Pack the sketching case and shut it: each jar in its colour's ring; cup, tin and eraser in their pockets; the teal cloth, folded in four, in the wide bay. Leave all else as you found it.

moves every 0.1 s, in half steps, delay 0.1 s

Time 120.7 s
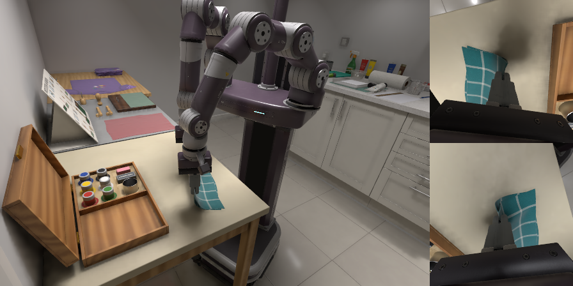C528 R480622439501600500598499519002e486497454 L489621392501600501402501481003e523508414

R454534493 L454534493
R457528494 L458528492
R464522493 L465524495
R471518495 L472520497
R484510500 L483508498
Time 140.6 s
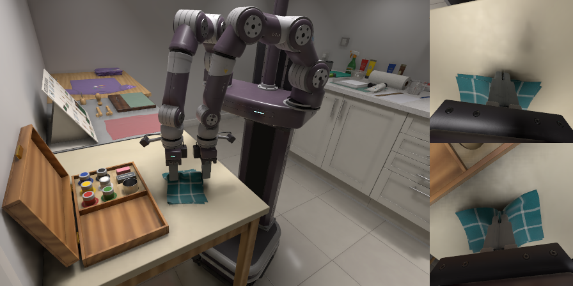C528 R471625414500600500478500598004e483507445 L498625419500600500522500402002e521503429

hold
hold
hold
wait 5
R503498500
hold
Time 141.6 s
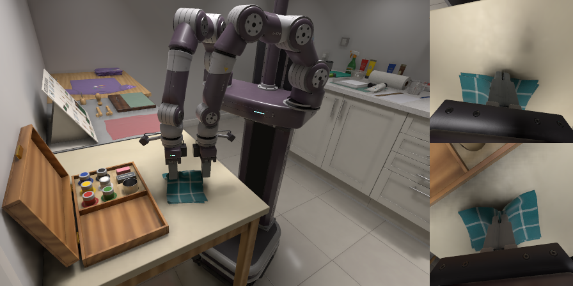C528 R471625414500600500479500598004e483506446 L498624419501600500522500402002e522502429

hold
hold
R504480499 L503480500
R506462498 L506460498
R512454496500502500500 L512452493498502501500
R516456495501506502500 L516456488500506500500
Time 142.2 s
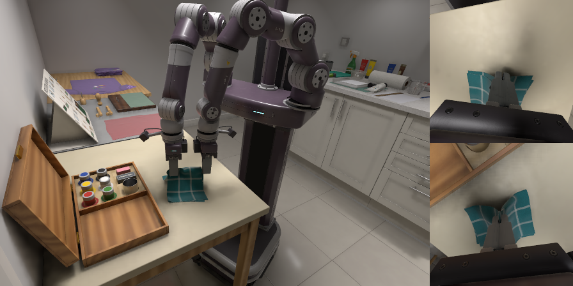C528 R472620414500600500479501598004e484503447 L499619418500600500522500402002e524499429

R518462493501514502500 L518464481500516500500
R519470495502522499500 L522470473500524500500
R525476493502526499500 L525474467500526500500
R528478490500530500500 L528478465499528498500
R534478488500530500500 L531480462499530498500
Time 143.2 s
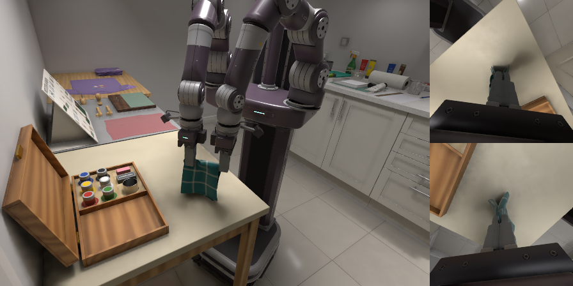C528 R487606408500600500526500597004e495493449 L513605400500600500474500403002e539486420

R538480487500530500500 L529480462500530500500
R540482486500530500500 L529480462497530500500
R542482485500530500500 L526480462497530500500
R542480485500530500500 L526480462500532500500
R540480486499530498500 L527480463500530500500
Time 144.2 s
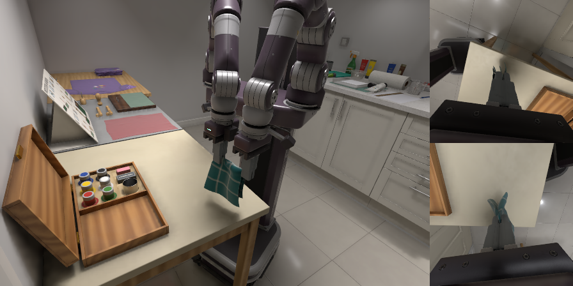C528 R510596399499600501574500568004e508490449 L528595379499600501426500433002e552481412

R509494498500508500500 L505494493497508500500
hold
L500498503500500500500
hold
hold
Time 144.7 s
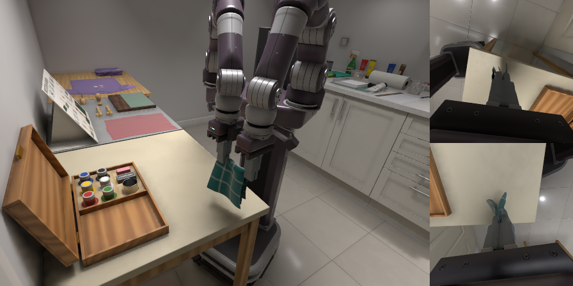C528 R512595398500600501577500564004e509490449 L529594377500600500422500437002e553481411

hold
hold
L498498504
R498498504
L498498504
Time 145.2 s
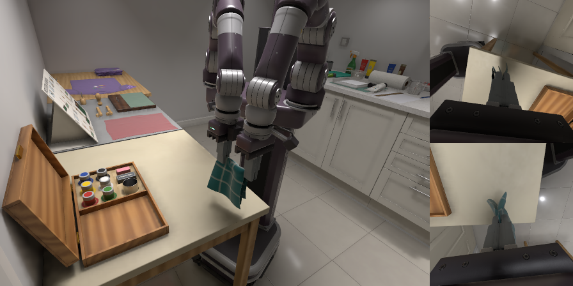C528 R512595398500600501577500564004e509490449 L529594377500600500423500437002e553481411

hold
hold
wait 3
B501499500
B507495497
B519489491
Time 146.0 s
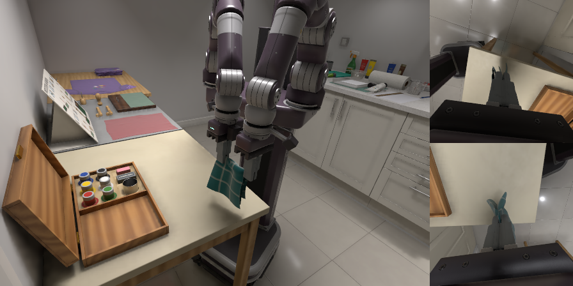C528 R511595398500600501577500564004e509490449 L529594377499600500423500437002e553481411

B530482486
R489502499500500497500 B539475482
B546471478
B550469477
R500498500 B549469477
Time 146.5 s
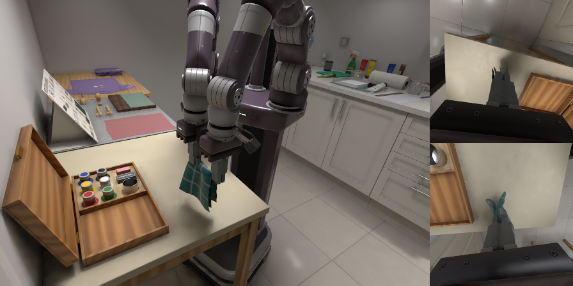C528 R487595393500600500580500559004e487490444 L503594371499600500419500441002e529481404

B544471479
B537476482
B528482487
B517490492
hold
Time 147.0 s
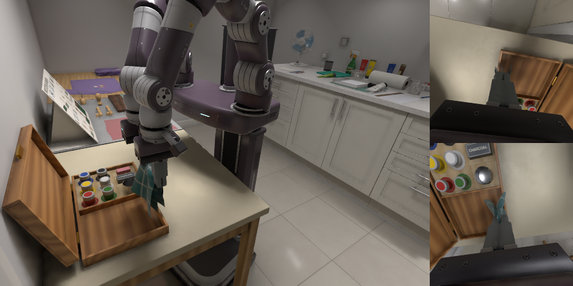C528 R454595389501600500584499553004e459490440 L469594366500600500415500447002e498481397

hold
hold
hold
hold
hold
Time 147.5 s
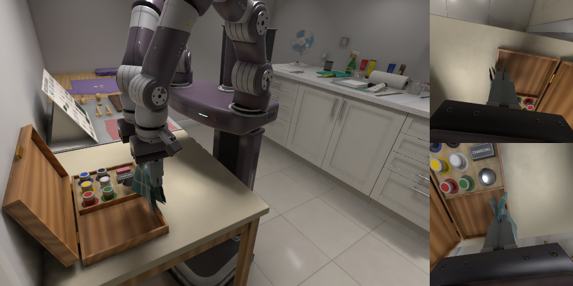C528 R454595389500600501585500553004e458490440 L468594366499600500415500448002e496481397

hold
hold
hold
hold
hold
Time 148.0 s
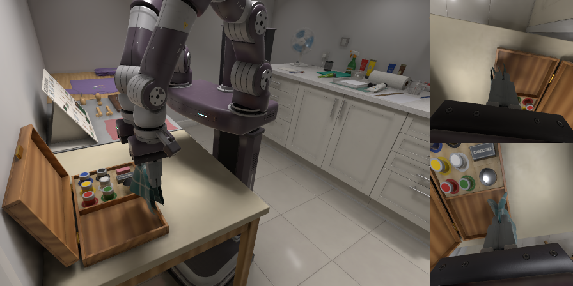C528 R453595389500600500585500553004e457490440 L467594366499600500415500448002e496481397

hold
hold
hold
hold
hold
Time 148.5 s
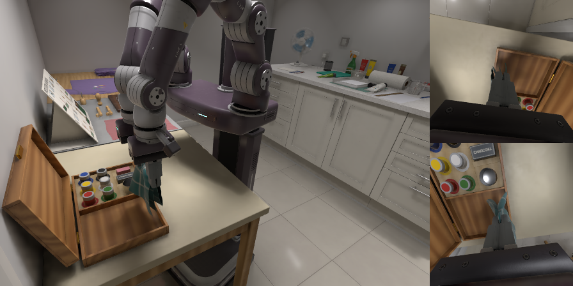C528 R453595389500600501585500553004e457490440 L467594366500600500415500448002e496481397

hold
hold
hold
hold
hold
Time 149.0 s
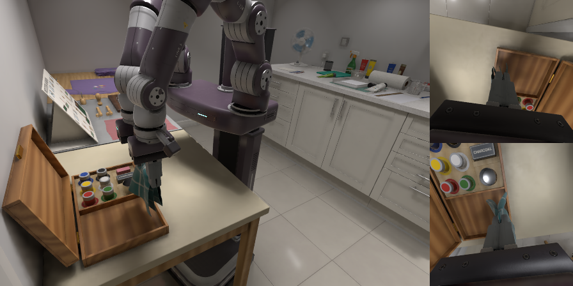C528 R453595389500600501585500553004e457490440 L467594366500600500415500448002e496481397

R506516501 L506516501
R513536497 L513534497
R516548495 L516546495
R512552493 L513552494
R492548486 L494550489
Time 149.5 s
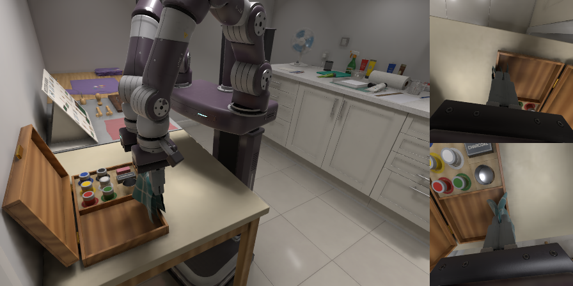C528 R455602388500600501585499553004e458495436 L469601365500600501415500448002e495485393

R471544482 L471544482
R455540479 L455540479
R449536477 L449536477
R447534475 L447534475
R449536477 L449534477
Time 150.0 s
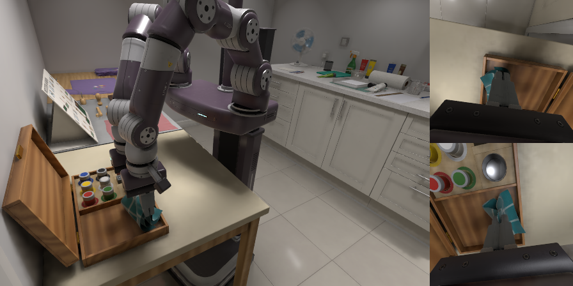C528 R447614382501600501585499553004e453507430 L462613359500600501415501448002e487497387

R449536477 L449534477
R447534478 L447534475
R449532477 L449532477
R451528477 L453528479
R455522479 L458522480
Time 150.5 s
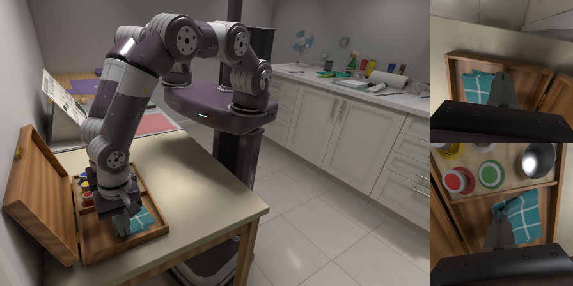C528 R433625375501600501585499553004e445521425 L448624352500600501415501448002e479512383

R464516483 L464516483
R469512486 L468512485
R473508488 L473508488
R482504494 L485504494
L494500499
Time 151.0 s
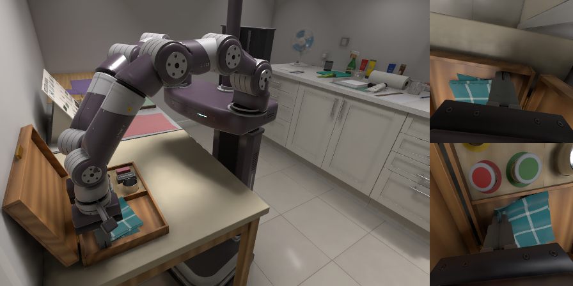C528 R424629370500600501585499553004e440531424 L438629347500600501415500448002e475523381

hold
hold
R502502503500500500516 L501498502500500500518
hold
hold
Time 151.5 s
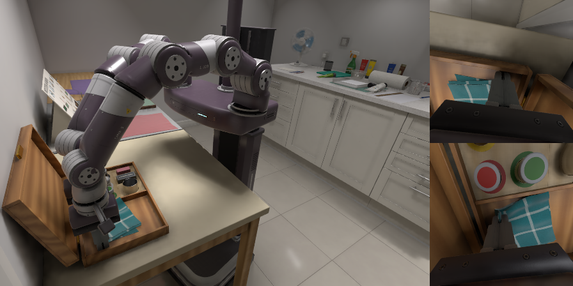C528 R423630370500600501585499553004e440532424 L437629347500600500415500448017e474524381

hold
hold
hold
hold
hold
R498496501 L500496503
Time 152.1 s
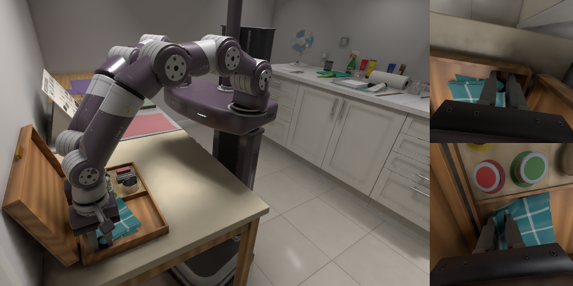C528 R423630370500600501585499553020e440532424 L437629347500600501415500448020e474524381

R496488498 L496488501
R493480498 L493480498
R496468501 L496468498
R498460504 L498458501500498500500
R497456512 L501452504500496500500
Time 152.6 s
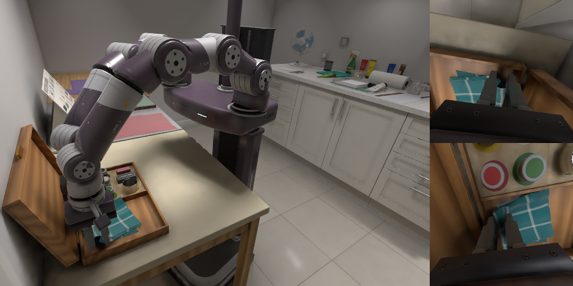C528 R422625369500600501585499553020e439530424 L436624346499600500415500448020e475521382

R493458526 L497450505498492501500
R483462552 L493454508497484502500
R471468576 L490458510497474502506
R467474590 L487458513497468502500
R465482597 L484456515497466505506
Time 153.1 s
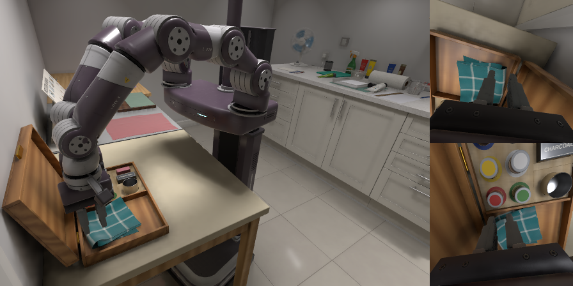C528 R417615381500600500585500553020e437514430 L434612347498600498424497435026e476511384

R464486600 L482456517497466505500
R464490600 L482456517497466505505
R465492597 L484458518498466507500
R466494599500500500500 L481458521498466507506
R464496600 L479458519498468507500
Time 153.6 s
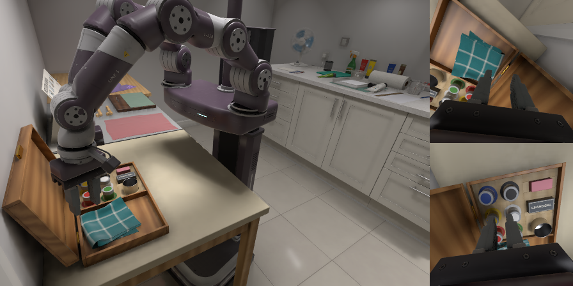C528 R407612408500600499585500553020e430500443 L429600352493600493450491414043e477502390

R464498600 L479458519501468507505
R463498598 L478460520501466507500
R465498597 L477458519499466508506
R467498593 L475458520500468510500
R470498585 L476458521502468509506
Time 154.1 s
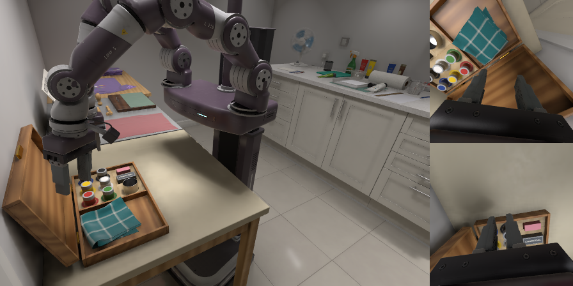C528 R397612434500600499585500553020e422493457 L423589357488599489481487403054e477495396

R477498564 L475458520502466509500
R485498542 L474460518503466510505
R493498521 L471462518503468510500
R501498507 L468464518503468510505
L464466516503468510500
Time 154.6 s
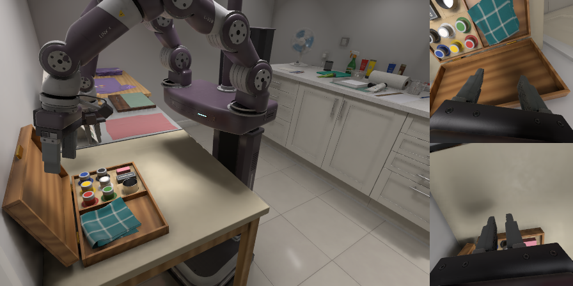C528 R392611446500600499585500553020e417492466 L414578362483598487514489402070e477490401

L461468516504468512500
L456472512504468512500
L453476509504468512500
L455484508506470511500
L460488504505476509500
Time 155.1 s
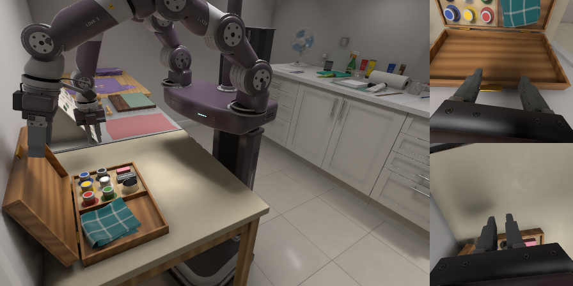C528 R392612447500600500585500553020e417491466 L402571365478596485544496411070e474492404

L466490502502486506500
L471490502501494504500
L486494501
hold
L503498500
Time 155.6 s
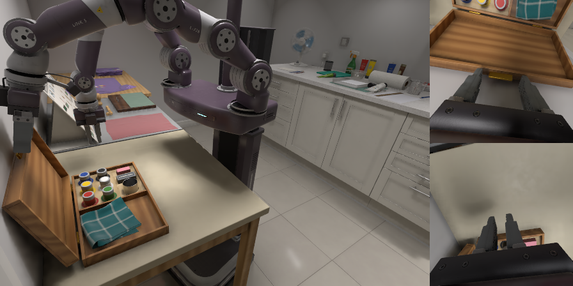C528 R392612447500600500585500553020e417491466 L394569366476596484553500415070e469497404

hold
hold
hold
R502498499 L504498499
R503498498 L506498498
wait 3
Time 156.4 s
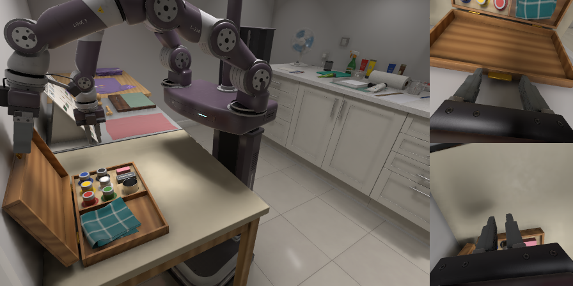C528 R392612446500600500585500553020e417492465 L395569365475596484553500415070e469497404

L500500500
L497502500
L496504498
L495504497
L495504497501500502496
L497506500
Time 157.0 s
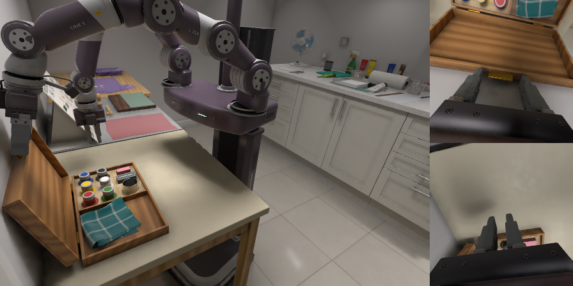C528 R392612446500600500585500553020e417492465 L393570365476596484553500415070e468499403

L501508502
L503508500
L503508500498500501496
L503510500
L504508502500500500500
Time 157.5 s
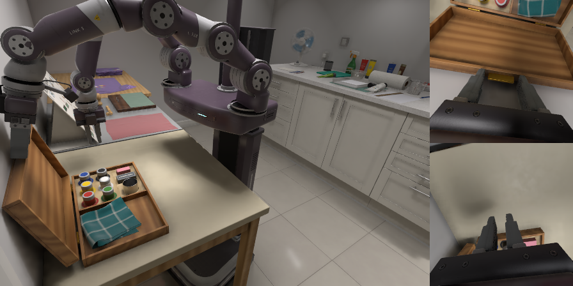C528 R392612446500600500585500553020e417492465 L393573365475596485553500415062e468500403

hold
hold
L503502500500500500484
hold
hold
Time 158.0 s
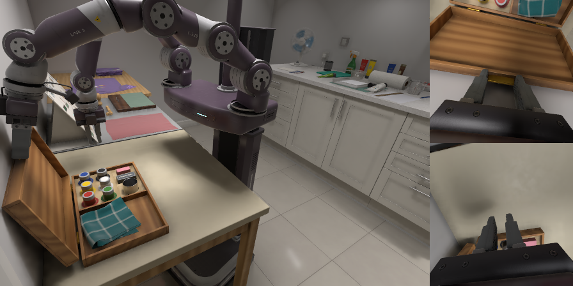C528 R392611446500600500585500553020e417492465 L393573365475595484553500415049e467501403

hold
L516498508500500500495
L532494518
L553490532502500496500
L571490541504500492500
L580494546507500487500
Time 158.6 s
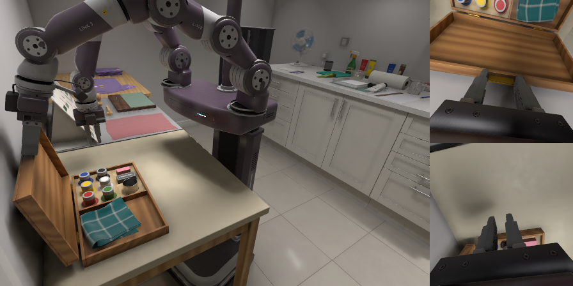C528 R392612446500600500585500553020e417492465 L398572368474595484553500415050e472493406

L583500549510500484500
L583508549512500483500
L583514549511500481500
L581524548511500481500
L579530547512500483500
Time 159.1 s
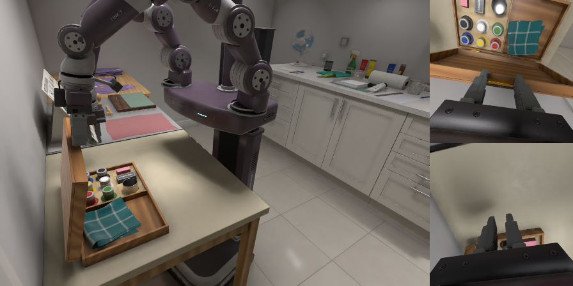C528 R392612446500600500585500553020e417492465 L419573381486599491553500415050e482482411

L576538544512500483500
L572544542510500484500
L568552540
L563558537502500496500
L557564534
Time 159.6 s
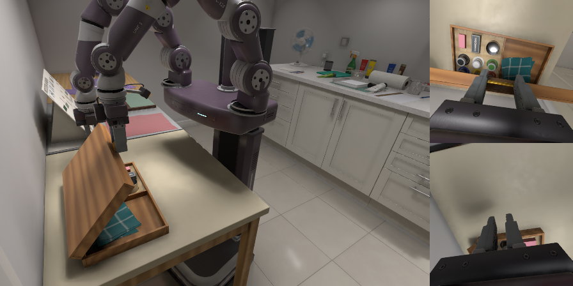C528 R392612446500600500585500553020e417492465 L439585393499600500553500415050e486479414

L552568530
L547572527
L541576523
L533574519
L527568514
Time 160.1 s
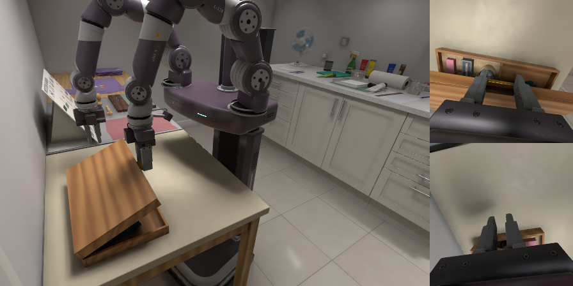C528 R392612446500600500585500553020e417492465 L451605401499600500553500415050e482486414

L520556509
L515546506
L511536504
L508528504
L505520503
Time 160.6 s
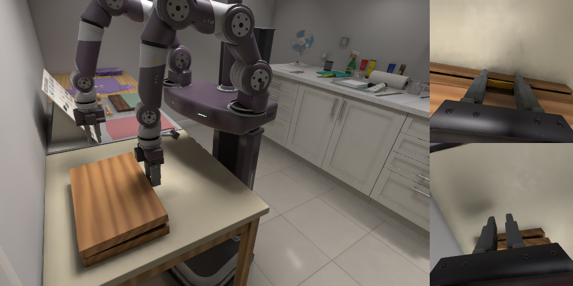C528 R392612446500600500585500553020e417492465 L455621403499600500553500415050e475497411

L504514502
L504510502
L504506502
L504508502
hold
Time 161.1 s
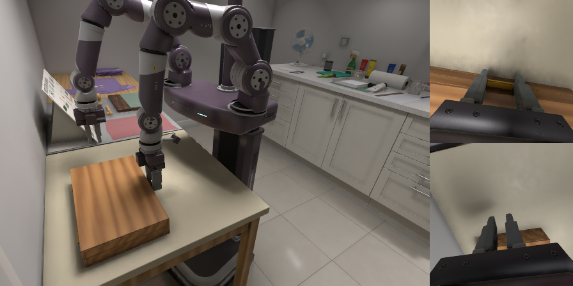C528 R392611446500600500585500553020e417492465 L456624404499600499553500415050e474500411

hold
hold
L503502500502500499514
L503498500
L500482500
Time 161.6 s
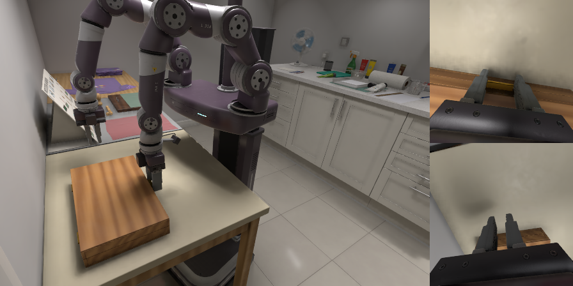C528 R392612446500600500585500553020e417492465 L456625404500600500553500415058e474501411

L499458498
L493436495
L485418491
L475410484
L468410479
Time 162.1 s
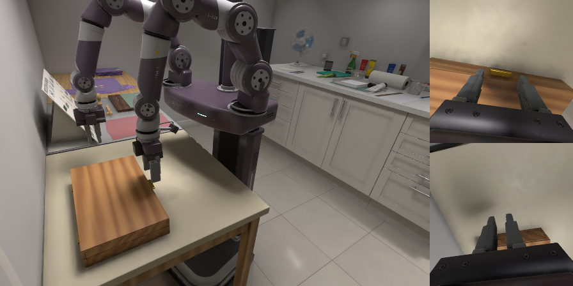C528 R392611446500600500585500553020e417492465 L454612403500600500553500415064e479490413

L465412479
L469420481
L478440485
L484460490
L492478496
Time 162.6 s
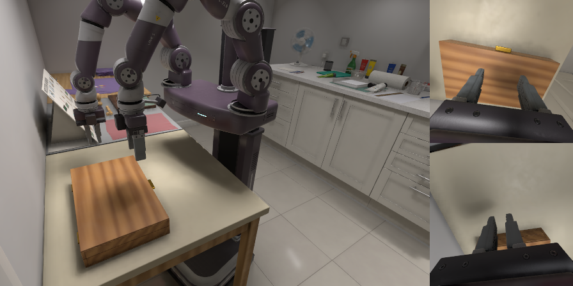C528 R392612446500600500585500553020e417492465 L446590398500600500553501415064e487479415

hold
hold
hold
hold
hold
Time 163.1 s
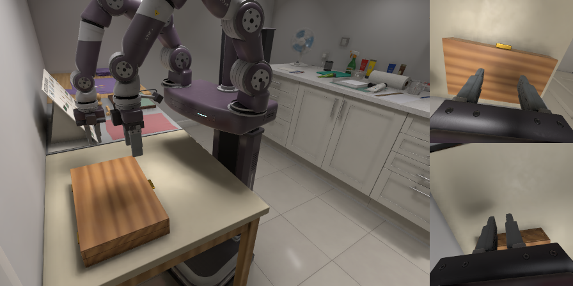C528 R392612446500600500585500553020e417492465 L445588397500600501553500415064e488479415

hold
hold
hold
hold
hold
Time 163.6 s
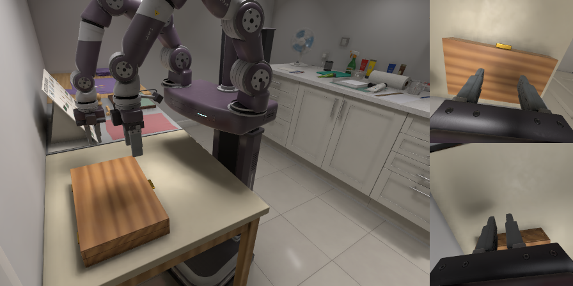C528 R392612446500600500585500553020e417492465 L445588397500600501553500415064e488479415

done
